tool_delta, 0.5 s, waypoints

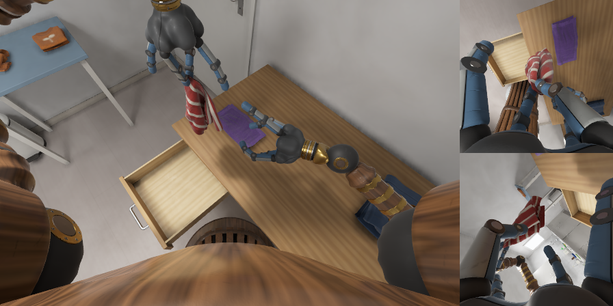R 65 562 352, -86 26 43, -44 4 -90, 55, tips 0 -38 179, 143 0 160, 0 37 179, -146 0 158. L -122 400 447, 4 100 -4, 35 3 94, 0, tips 0 9 182, 115 0 177, 0 -9 184, -115 0 177. Base. Head 0 63. Camera 1592, 0 89 45, 100 0 0

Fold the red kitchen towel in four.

R506509518505494506501t500500500i504500496m500500500r500500500 L499500499498506518500t500457467i500500500m500560448r499500500 B500500500 E501500
